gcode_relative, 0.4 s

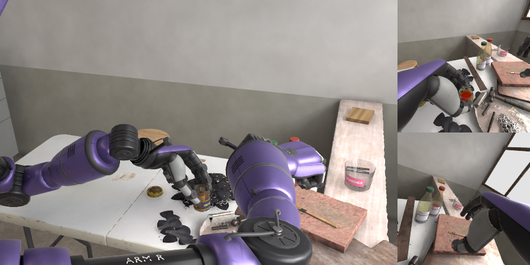R 984 116 163, 30 23 -93, 94 7 32, 95, tips 26 21 218, 42 143 220, 11 142 219, -18 70 116, -37 68 104. L 747 305 100, 39 -37 -84, -70 -72 0, 45, tips 26 -43 218, 41 -114 219, 10 -115 219, -17 -71 102, -38 -71 92. Camera 220 -827 935, 38 81 -44, 90 -43 -2

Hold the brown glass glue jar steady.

T1 G91 G1 X-59.5 Y-19.2 Z10.2 A15.8 B-0.5 C-4.6 S95.7
T2 G91 G1 X-0.5 Y-37.7 Z44.6 A0.2 B0.3 C-3.2 S30.2
T2 M100 (ring) 0.4 -1.7 -3.2
T2 M100 (little) -0.9 -2.3 -2.4
